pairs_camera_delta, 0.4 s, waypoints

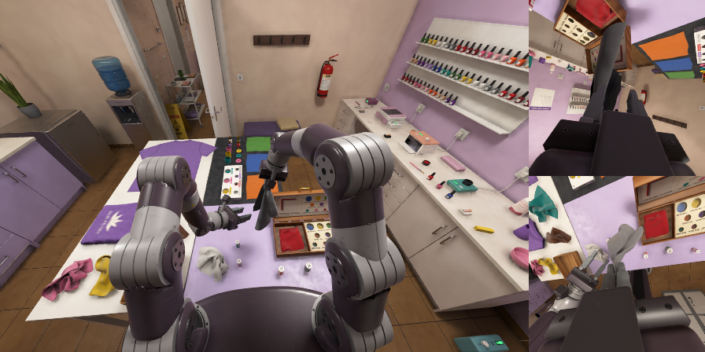R 13 41 693, -20 61 77, 98 14 14, 6. L -88 169 788, 59 1 81, -70 -50 52, 41. Base. Camera 1856, 0 -71 -71

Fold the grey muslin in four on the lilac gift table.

R: position x=+0 y=+0 z=+0 grip=-6 | L: position x=+4 y=-3 z=+9 rotation rx=+2.7 ry=+2.1 rz=-1.3 | base forward=+0 left=+0 turn_left=+0.0
